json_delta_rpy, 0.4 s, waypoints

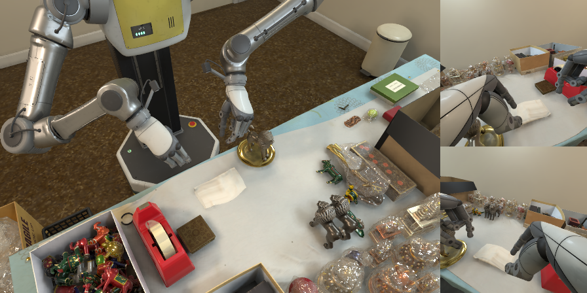R 544 -123 144, 3 43 -90, 100 2 5, 9, tips 16 32 135, 17 69 135, 7 47 80, -11 43 72. L 545 14 145, 5 -43 -90, -100 -2 -4, 9, tips 16 -33 134, 17 -69 135, 7 -47 80, -11 -44 71. Camera 1015 -302 768, -55 34 -76, 53 85 0

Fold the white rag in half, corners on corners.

{"right": {"position": {"x": -8.4, "y": -4.2, "z": 27.2}, "rotation": {"roll": 2.5, "pitch": 2.6, "yaw": -0.8}, "thumb": {"thumb_x": -0.2, "thumb_y": -0.7, "thumb_z": 0.1}, "index": {"index_x": -0.9, "index_y": 1.0, "index_z": 0.4}, "middle": {"middle_x": 0.1, "middle_y": 0.0, "middle_z": 0.0}, "ring": {"ring_x": 0.0, "ring_y": -0.2, "ring_z": -0.2}}, "left": {"position": {"x": -9.1, "y": 0.3, "z": 27.0}, "rotation": {"roll": -2.4, "pitch": 2.4, "yaw": -1.2}, "grip": 0.08, "thumb": {"thumb_x": -0.1, "thumb_y": -0.1, "thumb_z": 0.0}, "index": {"index_x": -0.5, "index_y": -0.3, "index_z": 0.0}, "middle": {"middle_x": -0.1, "middle_y": 0.4, "middle_z": 0.1}, "ring": {"ring_x": 0.0, "ring_y": 0.5, "ring_z": -0.5}}}
